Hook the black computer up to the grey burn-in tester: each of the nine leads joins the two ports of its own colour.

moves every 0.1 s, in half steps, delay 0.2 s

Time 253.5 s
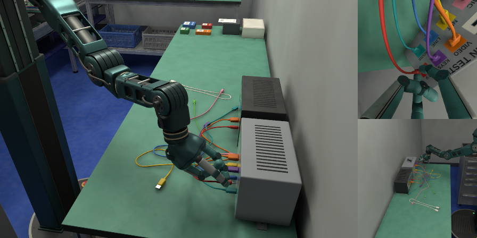C534 R525632380572566477568427503020t500530606i511507654m489506654e449580440

R508498498
R510498499
R512500500
hold
hold
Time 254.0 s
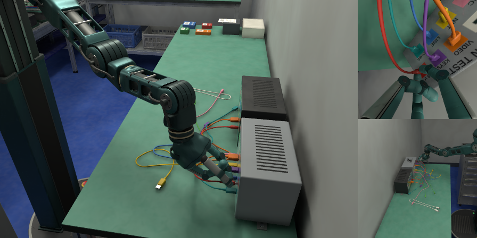C534 R526632379571567478569428503020t500530607i511507654m490506654e451576439

hold
R513502499499500497500
R517504499498500496500
R520502498496500495500
R523504498494500494500
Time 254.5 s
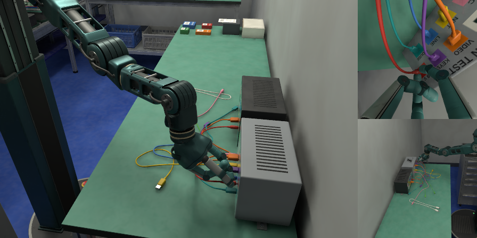C534 R527632379571566477568427503020t500530606i511507654m490506654e452575438

R525504497495500492500
R523506498497500493500t500500499
R522504499496500495500
R520504498
R514502500502500501500
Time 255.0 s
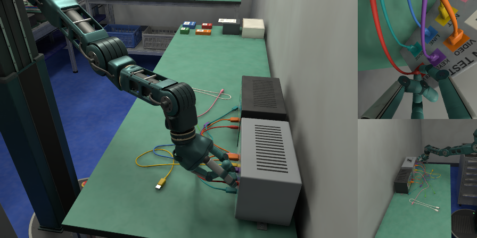C534 R529632379574562475565424505019t500530606i511507654m490506653e452576439

R509500501504500505500
hold
R509502501
hold
hold
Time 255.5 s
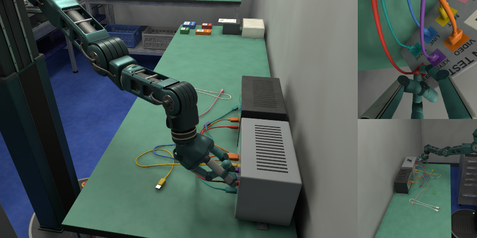C534 R528632379573565476567426504020t500530606i511507654m490506653e452575439

Rt500500501i502501500m497502500
Rt500499500i510506501m490506500
Rt500500499i510506499m490506499
Ri511506499m490506498
Ri510506502m491505501
